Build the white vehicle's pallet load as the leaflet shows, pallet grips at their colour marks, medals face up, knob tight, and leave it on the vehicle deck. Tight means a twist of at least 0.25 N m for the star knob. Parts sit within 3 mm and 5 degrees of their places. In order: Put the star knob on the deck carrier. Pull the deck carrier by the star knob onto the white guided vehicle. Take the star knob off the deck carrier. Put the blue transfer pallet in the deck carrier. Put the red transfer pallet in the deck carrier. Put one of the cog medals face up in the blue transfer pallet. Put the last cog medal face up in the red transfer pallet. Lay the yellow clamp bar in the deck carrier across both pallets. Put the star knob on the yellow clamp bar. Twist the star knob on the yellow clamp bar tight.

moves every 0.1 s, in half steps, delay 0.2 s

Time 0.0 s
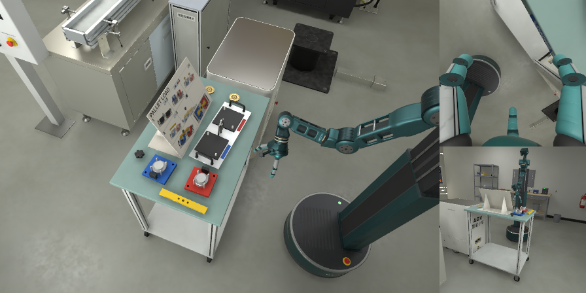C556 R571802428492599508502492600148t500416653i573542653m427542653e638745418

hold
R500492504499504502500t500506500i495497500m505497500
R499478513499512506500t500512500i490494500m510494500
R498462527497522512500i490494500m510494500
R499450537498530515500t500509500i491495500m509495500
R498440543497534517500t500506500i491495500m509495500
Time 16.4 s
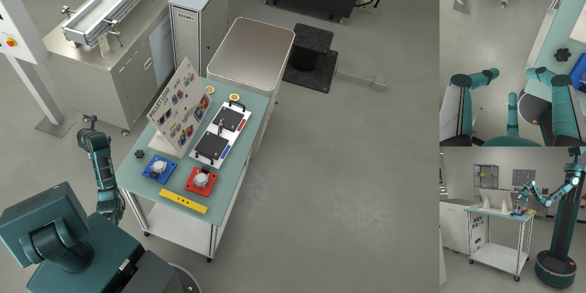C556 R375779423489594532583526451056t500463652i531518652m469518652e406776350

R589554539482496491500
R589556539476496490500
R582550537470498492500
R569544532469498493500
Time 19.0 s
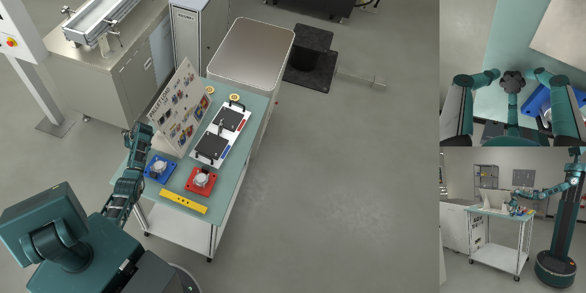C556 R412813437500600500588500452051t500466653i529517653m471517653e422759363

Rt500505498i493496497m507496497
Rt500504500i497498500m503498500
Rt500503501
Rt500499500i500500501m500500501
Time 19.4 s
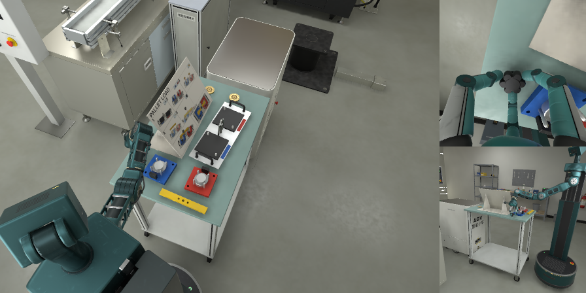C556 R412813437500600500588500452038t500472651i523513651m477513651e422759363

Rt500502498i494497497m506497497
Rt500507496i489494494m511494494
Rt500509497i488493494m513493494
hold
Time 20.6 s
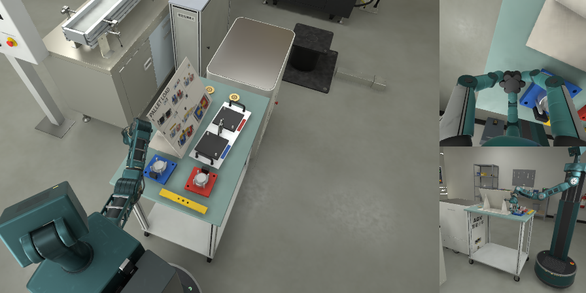C556 R413804437500600503588501452034t500474651i521512651m478513651e422760363

R521434445530506501500
R525424438525510501500
R529420440520516502500
R530426446511520504500
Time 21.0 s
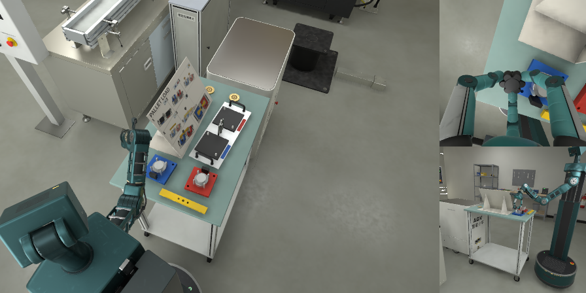C556 R415793430500598521587510452034t500474651i521512651m478513651e424773353

R526442457507518504500
R519460472502514504500
R510480487
hold
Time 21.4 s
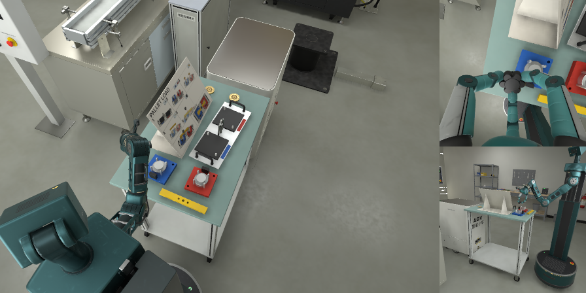C556 R421777418501594533580519443034t500474651i521512651m478513651e427777348

R500498500500500500500
hold
hold
B500500501
R500500500 B497500503
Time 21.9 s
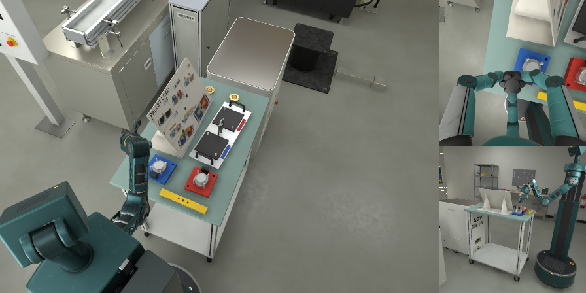C556 R422775417501595532578519441034t500474651i521512651m478513651e427777349

B493500509
B487500515
B482500520
B476500525
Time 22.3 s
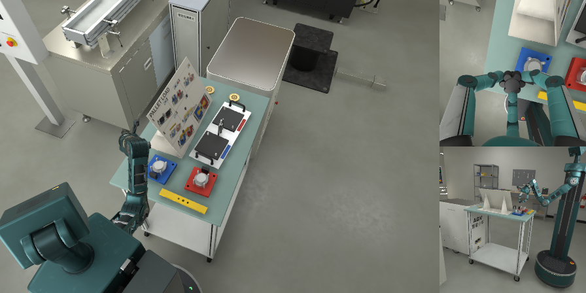C556 R421776417501595532579519442034t500474651i521512651m478513651e427777348

R501498498 B470499531
B465499538
B460499543
R501498498 B456499548
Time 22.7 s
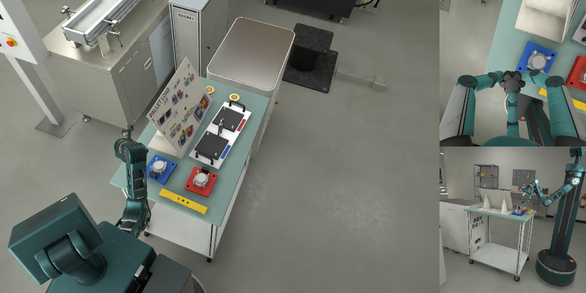C556 R416776409498595532585519451034t500474651i521512651m478513651e429777343

B452498555
R501500498 B448498562
B444497568
B440497572
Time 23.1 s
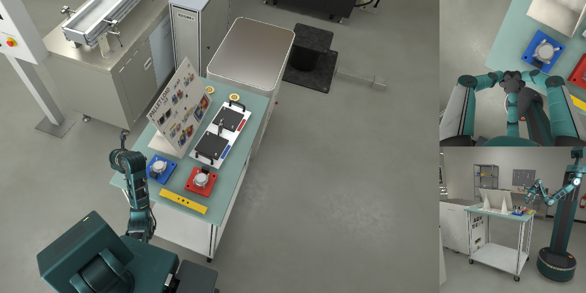C556 R413775398494595532590519462034t500474651i521512651m478513651e436777333

B438496577
B435496580
R500498500 B433495584
B430495586
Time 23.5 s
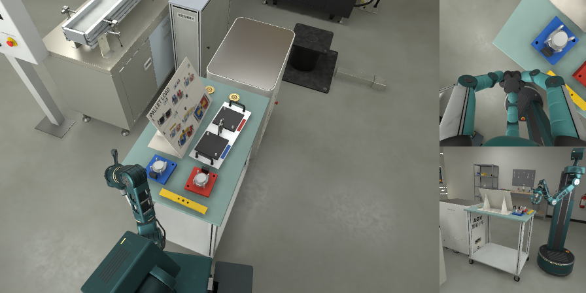C556 R411776381487595530596519481034t500474651i521512651m478513651e446777322

B429495588
R502500501 B428494589
B428494591
B428494591
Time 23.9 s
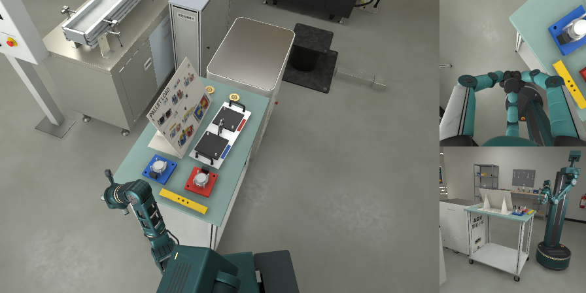C556 R413775357480595525598519508034t500474651i521512651m478513651e461777311

B428494589
B428494589
B430494587
B431494585
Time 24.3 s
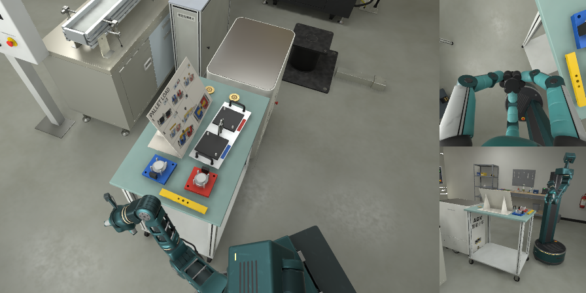C556 R421775336474595519592519533034t500474651i521512651m478513651e479777304

B433494582
Ri489495495 B435495578
Ri489495495 B439495575
Ri489495495 B442495571
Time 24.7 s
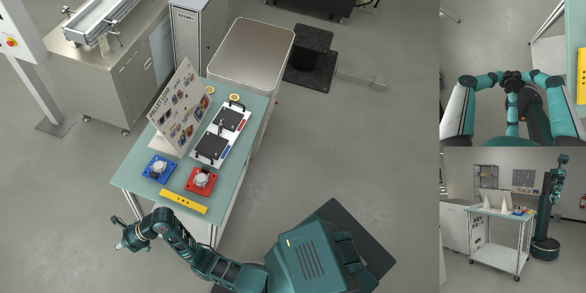C556 R433775319470595512582519554034t500474651i521512651m478513651e497777302

Ri489495495 B446496566
Ri489495495 B449496559
Ri489495495 B453497554
R499500502i489495495 B458497549
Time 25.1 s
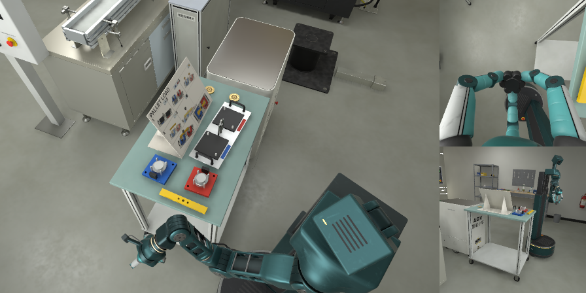C556 R444775309468595506570519569034t500474651i521512651m478513651e512777304

R499500502i489495495 B463498542
Ri489495496 B468498536
Ri489495496 B473499528
R498500499i489495496 B478499522
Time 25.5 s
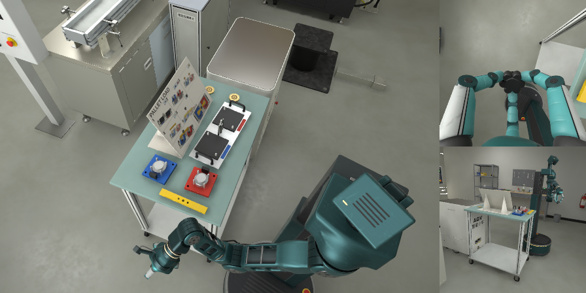C556 R455775302467595501559519579034t500474651i521512651m478513651e523777307

Ri489495495 B484499516
R499500502i489495495 B489499511
Ri489495495
Ri489495495 B496499502
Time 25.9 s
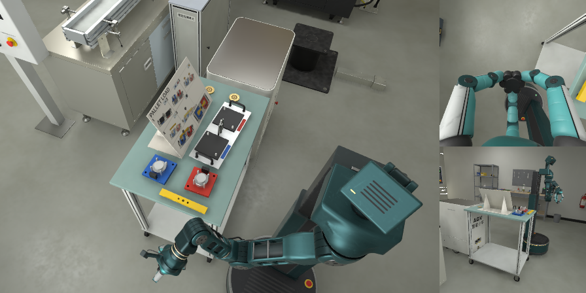C556 R461775299467595499552519583034t500474651i522512651m478513651e529777311

Ri489495495 B494499503
Ri489495495 B487499504
Ri489496495 B480499503
Ri489496495 B472499501
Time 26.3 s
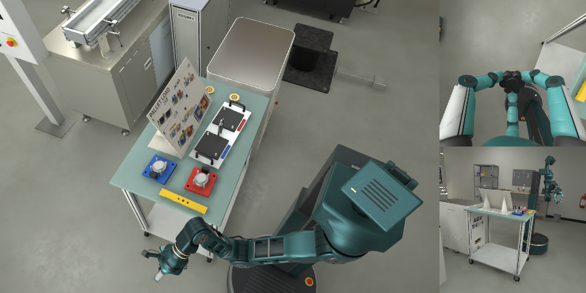C556 R462776300468595499551519584034t500474651i521512651m478513651e530777312

Ri489496496 B466500499
Ri489496496 B460500497
Ri489496496 B454500499
Ri489496496 B449500500
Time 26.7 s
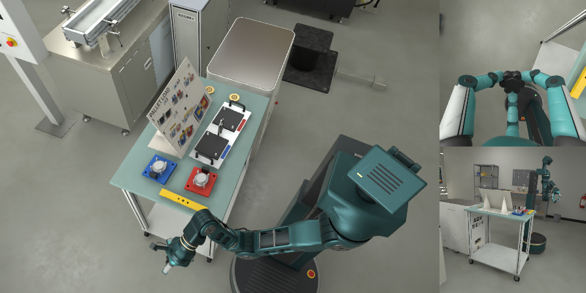C556 R468776307468595498549519585034t500474651i522512651m478513651e535777320

Ri489496496 B444501501
Ri489496496 B439501503
Ri489496495 B435501506
Ri489496495 B431501508
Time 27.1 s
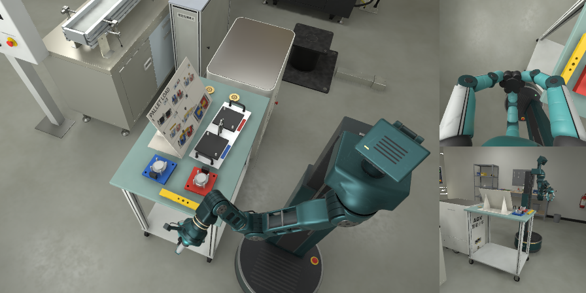C556 R476776322468595497548519586034t500474651i522512651m478513651e544777337

Ri489496495 B429501509
R500500500i489496496m512493494 B426501511
Ri489496496 B424501512
Ri489496496 B422500513
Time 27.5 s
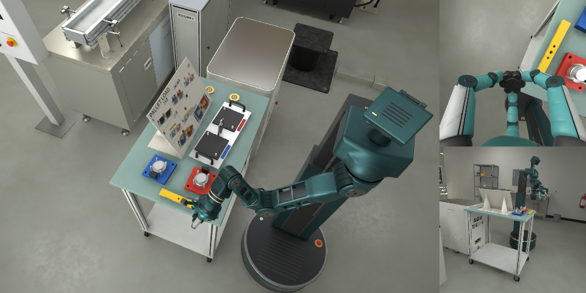C556 R490776347468595496545519587034t500474651i522512651m478513651e555777360

Ri489496496 B422500515
Ri489496496 B422500515
Ri489496496 B423500514
Ri489496496 B424500514
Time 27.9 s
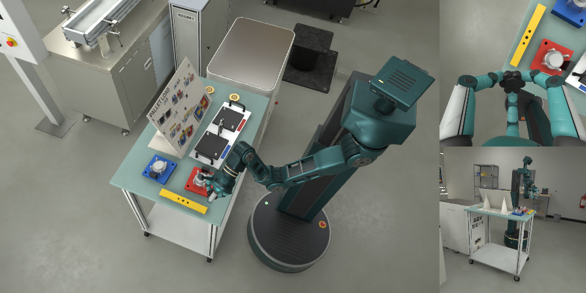C556 R503776372468595495542519589034t500474651i522513651m478513651e568777387

Ri489496496 B426500514
Ri489496496 B427500514
Ri489496496 B430500514
Ri489496496 B434500512
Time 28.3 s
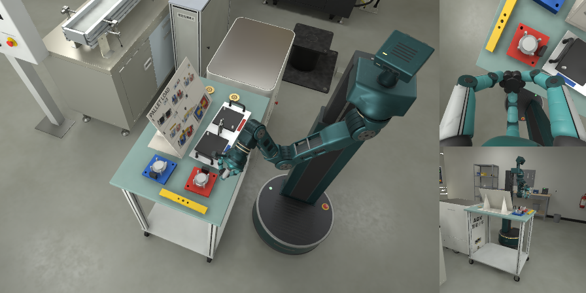C556 R516776396468595494539519590034t500474651i522513651m478513651e580777414

Ri489496496 B438500512
Ri489496496 B442500511
Ri489496496 B448500510
Ri489496496 B453500509
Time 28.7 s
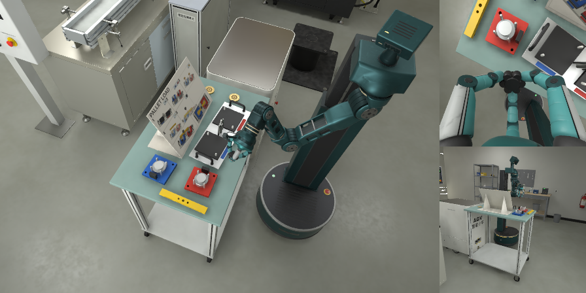C556 R525776417468595493536519591034t500474651i522513651m478513651e589777438

Ri489496496 B459500508
Ri489496496 B464500507
Ri489496496 B471500505
Ri489496496 B477500504
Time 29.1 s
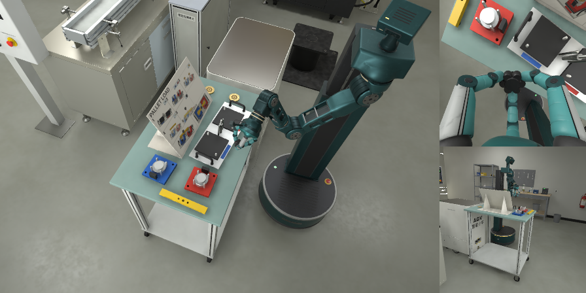C556 R532775432468595492534519592034t500474651i522513651m478513651e596777455

Ri489496496 B485500503
Ri489496496 B491500501
Ri489496496
Ri489496496
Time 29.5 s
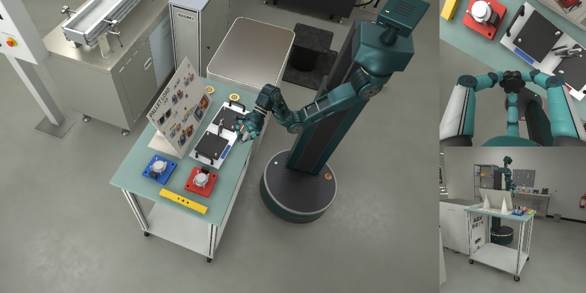C556 R535775439469595492533519592034t500474651i522513651m478513651e599777464

Ri489496496
Ri489496496
Ri489496496
Ri489496496
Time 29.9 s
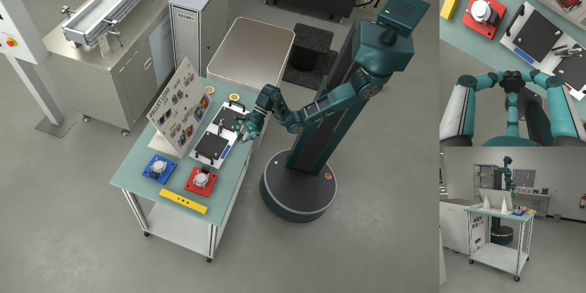C556 R535776439469595492533519592034t500474651i522513651m478513651e599777465

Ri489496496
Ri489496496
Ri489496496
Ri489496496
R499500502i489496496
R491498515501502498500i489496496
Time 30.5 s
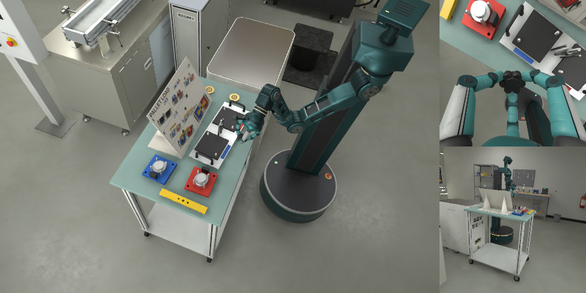C556 R535776439469595492533519592034t500474651i522513651m478513651e599777465

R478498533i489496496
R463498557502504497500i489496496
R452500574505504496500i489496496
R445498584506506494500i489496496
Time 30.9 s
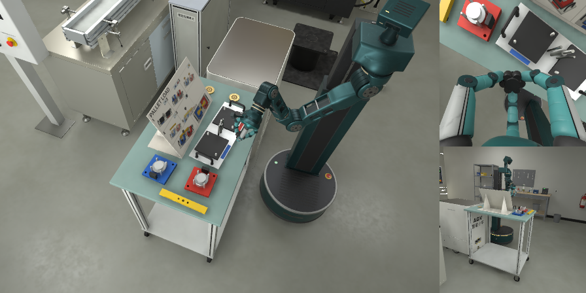C556 R533775442469595493534518592034t500474651i522513651m478513651e597776466

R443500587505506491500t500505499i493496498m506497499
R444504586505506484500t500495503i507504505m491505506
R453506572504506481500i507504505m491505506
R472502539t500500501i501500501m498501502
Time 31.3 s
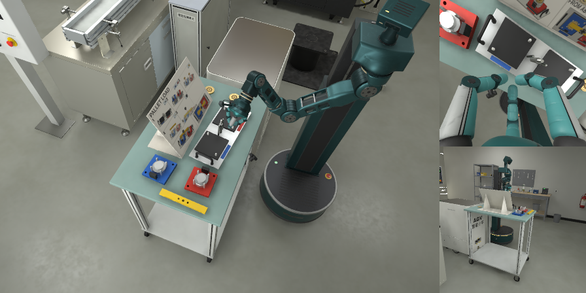C556 R523775459474596496538514591013t500481649i512507647m490506646e591769475

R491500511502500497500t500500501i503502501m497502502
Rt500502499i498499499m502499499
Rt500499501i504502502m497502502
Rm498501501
